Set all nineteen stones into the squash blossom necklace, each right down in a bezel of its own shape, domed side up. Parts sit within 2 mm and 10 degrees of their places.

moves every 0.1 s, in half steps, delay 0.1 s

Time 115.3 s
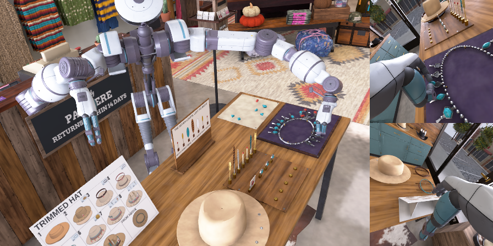C534 R395671502499600501527501404119t521486652i530630654m506630655e301672577 L649759580500600502542498591000t524457633i527429636m509446585e599669685

L493514505499500504500
L497512503
L500510500
L500508498
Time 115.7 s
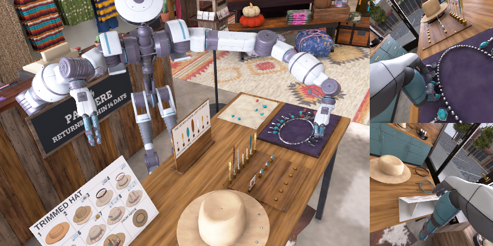C534 R395671502499600501527501404119t521486652i530630654m506630655e301672577 L648762581498600502542499591000t524457633i527429636m509446585e599671685

L498506500
L498506500
L500502500
hold
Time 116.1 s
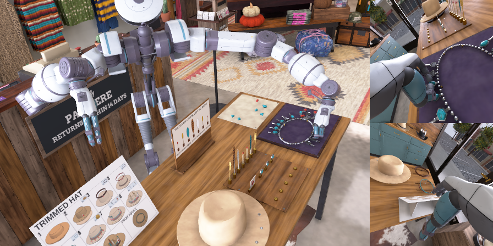C534 R395671502499600501527501404119t521486652i530630654m506630655e301672577 L648764581498600502542499591000t524457633i527429636m509446585e599671685

L500500500
Lt501498499i500502499
Lt500499500i500501500
L500498500t500501500i500499500
hold
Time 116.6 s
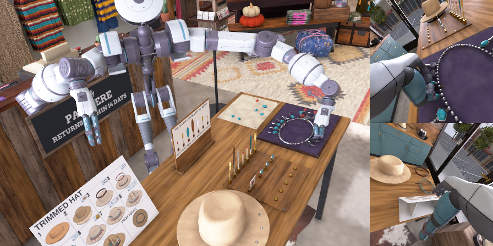C534 R395671502499600501527501404119t521486652i530630654m506630655e301672577 L648763581498600502542499591000t524457633i527429636m509446585e599672685

Lt500502500i500498500
L500498500t500502500i499496500m500500503
L500496500t500501500m500500506
L500488500m500500506
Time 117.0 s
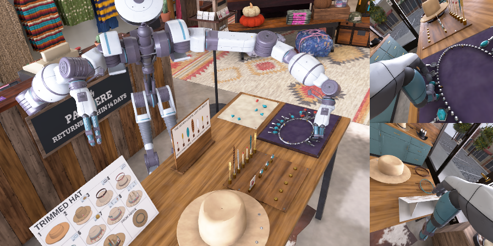C534 R395671502499600501527501404119t521486652i530630654m506630655e301672577 L648763581498600502542499591002t524459633i527427636m509446585e599671685

L499480504500498500500i500499500m500500504
L489474522500490500500t500501500i500498500m500500502
L480472547500482500500m500500502e506462587
L464480582498470498500
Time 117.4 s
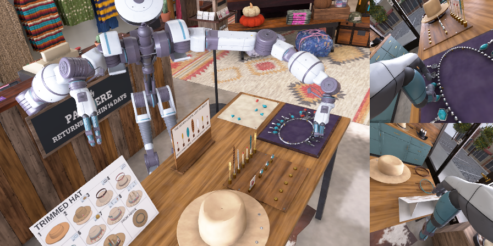C534 R395671502499600501527501404119t521486652i530630654m506630655e301672577 L647760582498600502539499592004t524459633i526424636m509446592e600669689

L448490607498458500500
L441500620498452500500
L441500618498452502500
L441502618498452502500
